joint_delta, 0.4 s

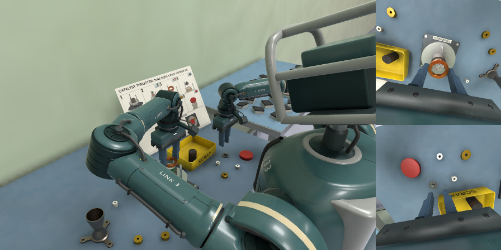R joints 105 61 -107 111 -85 84 -131, 428 -279 81, 0 0 -100, 0 100 0, 24. L joints 109 11 -103 85 -71 83 -109, 462 -4 136, 0 0 -100, -1 100 0, 48. Torso joints 357. Base. Camera -29 497 672, 55 -67 -50, -77 -64 0

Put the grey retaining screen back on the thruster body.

R445521478494448447480500 L495500497503494495502490 B500500500
